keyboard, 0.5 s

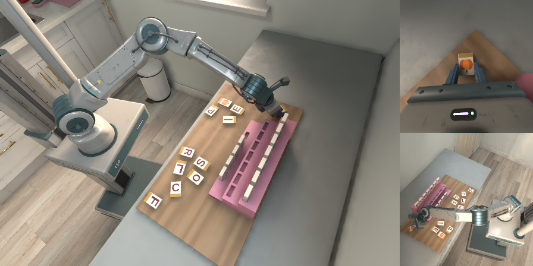R 239 689 550, 53 82 20, 34 1 -94, 35. Base. Camera 718, -9 83 55, 99 11 0

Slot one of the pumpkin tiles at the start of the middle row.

> a14 r43 s17 k23 q21 j2 x9
